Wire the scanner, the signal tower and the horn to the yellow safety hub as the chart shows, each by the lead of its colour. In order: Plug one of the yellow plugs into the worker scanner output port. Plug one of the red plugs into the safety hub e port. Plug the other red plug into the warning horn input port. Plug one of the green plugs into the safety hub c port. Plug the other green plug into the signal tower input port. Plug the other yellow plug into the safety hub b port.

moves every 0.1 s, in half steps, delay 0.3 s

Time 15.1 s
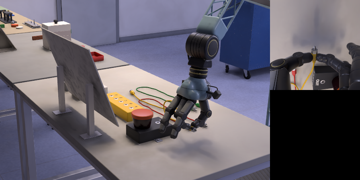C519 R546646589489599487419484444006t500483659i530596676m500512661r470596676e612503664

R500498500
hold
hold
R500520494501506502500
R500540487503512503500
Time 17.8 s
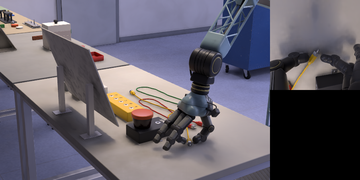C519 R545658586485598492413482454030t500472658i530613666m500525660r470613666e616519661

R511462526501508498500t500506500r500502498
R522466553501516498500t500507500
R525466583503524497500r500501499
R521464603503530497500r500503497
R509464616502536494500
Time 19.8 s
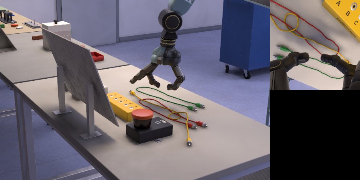C519 R526639675494600502410494543028t500473658i530625657m500525660r470622659e596473684

R415520587499524498500
R412522578499522498500
R424522556498516499500
R441520534499510502500e467542519
R468512515499504502500e488522507
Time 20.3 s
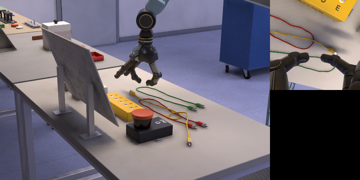C519 R506643699498600502422497563028t500473658i530625657m500525660r470622659e578479697

hold
hold
hold
hold
hold
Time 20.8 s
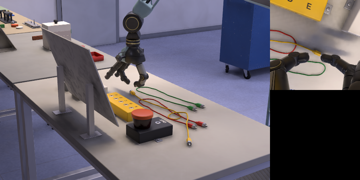C519 R496646705498600502427498568028t500473658i530625657m500525660r470622659e571487702

R502500501
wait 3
R502514499
R503530497500498500500
R503538497
R501534498
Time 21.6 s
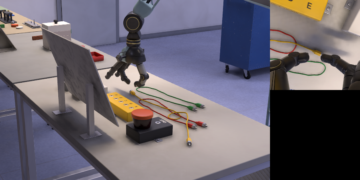C519 R496646705498600502427497568028t500473658i530625657m500525660r470622659e571487702

R502530501
R500528500
R500526500
R500520500
R500510500
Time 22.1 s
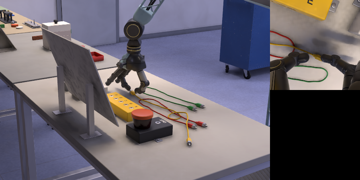C519 R497654705498600502426497567028t500473658i530625657m500525660r470622659e569493702

hold
hold
R500506500
R500510500
R499510502
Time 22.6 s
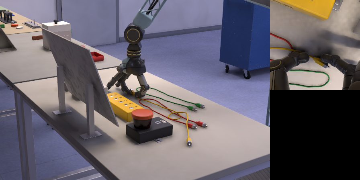C519 R497658705498600501426498567028t500474657i530625657m500525660r470622659e568496702

Rt500499502
hold
Rt500498503
hold
R501500504t500498503
R503494505
R514494510502508501500t500498503
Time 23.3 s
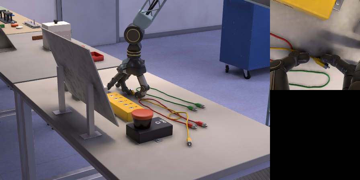C519 R497659705498600501426498567027t500474656i530625657m500525660r470622659e567496703

R524498511502516501500
R530500511500520500500
R528498511500518500500
R519488508500512500500
R507474504500502500500
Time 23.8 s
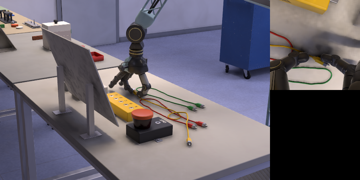C519 R500657707498600502431497573029t500473659i530625657m500525660r470622659e568494702

R499466502500482500500t500500499
R500466506502462501500t500501498
R501468511502442501500e498464520
R501468511502430501500e492458533
R499480516502426501500e482466545
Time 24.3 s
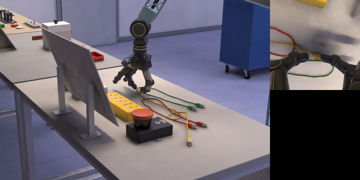C519 R503652708498600502430497571029t500472659i530625657m500525660r470622659e570488702

R499494518502424501500
R501512517500424500500
R502520513500428500500
R501524511500440500500
R500522506499456502500
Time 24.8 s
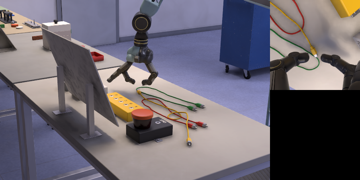C519 R503648712496600501401495515028t500473658i530625657m500525660r470622659e567479712

R502514501499478502500
R502506501500494500500
R500500500
hold
hold
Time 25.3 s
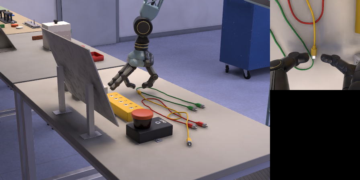C519 R503652713495600499403494475028t500473658i530625657m500525660r470622659e560480722

hold
R496506499
R495514496
R496524499
R498526499
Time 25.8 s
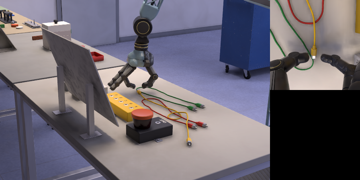C519 R503652713495600499403495475028t500473658i530625657m500525660r470622659e560480722

R500526500
R500520500
hold
hold
R498508499t500499502
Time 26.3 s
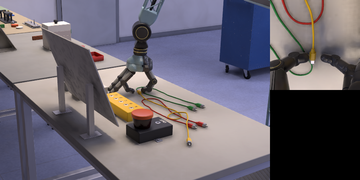C519 R502658713495600499403495475028t500473657i530625657m500525660r470622659e559486721

hold
Rt500498502m500499500r500502498
R499504502m500495500
R499502504
Rm500495500r500503497
R499502502m500495500
Rm500495500
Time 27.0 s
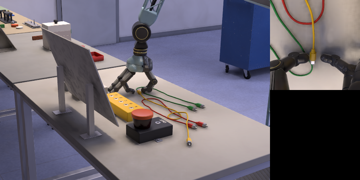C519 R502658713496600499403496475027t500473656i530625657m500524660r470622660e559486721

Rm500495500
Rm500495500
Rm500495500
Rm500495500
Rm500495500
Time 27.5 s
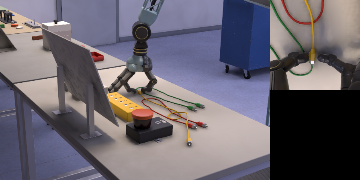C519 R502658713495600499403495475020t500473657i530625657m500516660r470621660e559486721

Rm500495500
R501502502m500495500
Rm500495500
Rm500495500
Rt500506499i500498502m500495497r500503498
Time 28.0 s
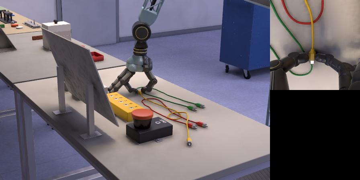C519 R502658713495600499403495475013t500473657i530625657m500509660r470621660e559486721

Rt500507499i500496503m500495497r500501499
R501502502
R499496502t500506499r500498501
R499488502t500506499i500497502m500494497r500497503
R499472502r500496503
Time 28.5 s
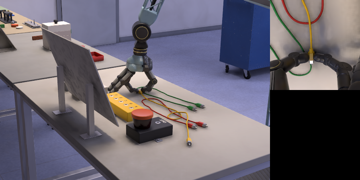C519 R502658713495600499403495475008t500474657i530623658m500506660r470622659e559486721

R500460500t500506498i500497503m500493496
R500470500
Rt500506498i500497503m500491495r500498502
R500500500
Rt500507497i500498501m500489494r500496503
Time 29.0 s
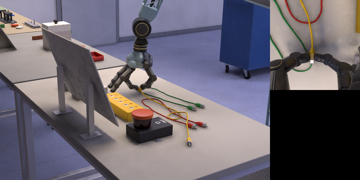C519 R502653713495600499403495475007t500476658i530618662m500507661r470618663e560481722

R501496498499502502500m500489493r500499500
R503482490497512510500t500508496i500499500m500488492
R504466478497526518500i500497502m500487492r500498501
R509452465496538528500
R512448453492546533500t500509496i500496503m500486491r500496503
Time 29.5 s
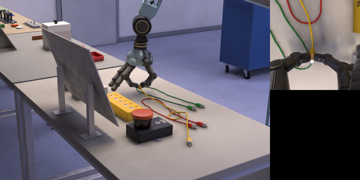C519 R502651713495600499403494476007t500477658i530615665m500507661r470614666e561480722

R515450444489548536500t500510495m500485490r500496503
R514456440486548538500
R517462432484548539500i500498501m500483489r500497502
R518468428482548538500e547490449
R517472424478546539500t500511494i500497502m500482488r500498501e537502455
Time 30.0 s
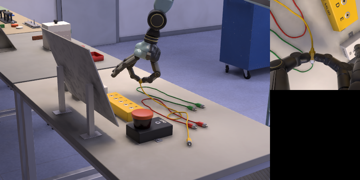C519 R504640704471596499405471510006t500477658i530611667m500507661r470611667e572468712

R517478422475544541500e533514454
R519482416473540540500t500512494i500497502m500481487r500497501
R521486410473540540500t500513493m500480486r500497502
R522490408469538541500
R523494403466534542500t500514493i500498501m500479485r500498501
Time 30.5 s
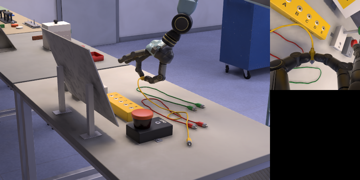C519 R507631685440580502433449553006t500477658i530608669m500507661r470608669e583466699

R522498400466532544500
R521502396465530546500t500514492i500497502m500477483r500498501
R523506390463528547500
R522510386461524547500t500515491i500497502m500476482r500498502e556616427
R522514386461518545500
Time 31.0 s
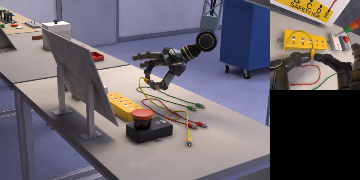C519 R512628662417556507475452584006t500477658i530605671m500507661r470604671e592479684

R522518386464514543500t500516491i500497501m500475481r500497502
R517520394468510538500
R513522403474508532500t500517491i500497501m500474480
R508522411477504527500t500517490i500498501m500473479r500498501
R507524423483502522500t500519489i500498501m500471478r500498501
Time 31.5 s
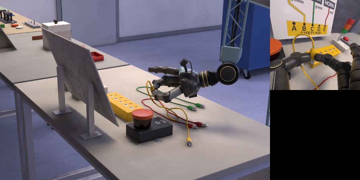C519 R517630634404524513508479597006t500478658i530602673m500507661r470602673e605507668

R502524438489500515500
R500516465t500520489i500498501m500470477r500497501
R498506487
Rt500521488i500497501m500469476r500497501
R498500499
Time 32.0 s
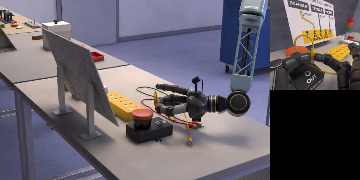C519 R519635613402506517517499599006t500478659i530598674m500507662r470600674e613536664

hold
R500500500500498500500i500499501r500498501
R500512500
R502538499
R502548499
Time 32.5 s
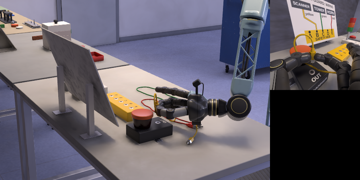C519 R519636611401505516516500599005t500478659i530595676m500507662r470596676e614538664

R502534501
R502516501
R501512502
R501516502
hold
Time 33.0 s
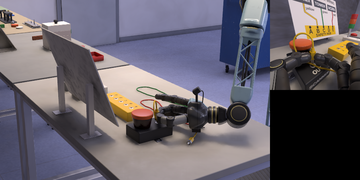C519 R519643611401505516516500599005t500478659i530595676m500507663r470594676e614547665

hold
R501504502
R501494502
R499484502e504478493
R500476500
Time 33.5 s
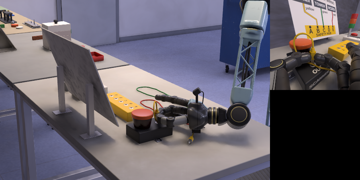C519 R519643611401505515515501599005t500479659i530594677m500507663r470594676e614548665

R502482501
hold
hold
hold
R500498500
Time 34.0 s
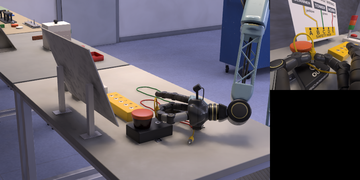C519 R519640611401505515515500599005t500479659i530594677m500507663r470594676e615543664

hold
R500504500
R501512502
R501516502
R501516502
R502514501
